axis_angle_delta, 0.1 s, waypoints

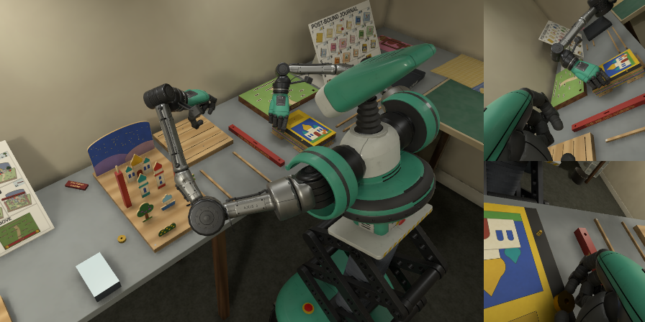R 491 -74 32, -1 -1 -100, -69 72 0, 11, tips 17 28 106, 18 65 107, 6 43 74, -10 41 65, -21 39 59. L 481 287 261, 6 -26 -96, -23 94 -26, 17, tips 17 -24 106, 17 -69 108, 7 -43 74, -10 -40 66, -21 -39 59. Base. Camera -327 832 992, 56 -47 -68, -65 -76 0

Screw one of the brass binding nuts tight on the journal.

right position: 0.0 0.0 0.1; rotation: 0.00 -0.01 -1.00 42.3; gripper: 0.0; thumb: 0.1 0.7 -0.3; index: 0.1 -0.9 -0.3; middle: 0.0 0.0 -0.4; ring: 0.0 0.0 -0.4; little: 0.1 0.1 -0.4
left position: -0.1 -0.1 0.1; rotation: 0.76 -0.52 0.39 0.2; thumb: 0.0 0.0 0.0; index: 0.0 0.0 0.0; middle: 0.0 0.0 -0.1; ring: 0.0 0.0 0.0; little: 0.0 0.0 -0.1
base: 0.0 -0.1 0.0
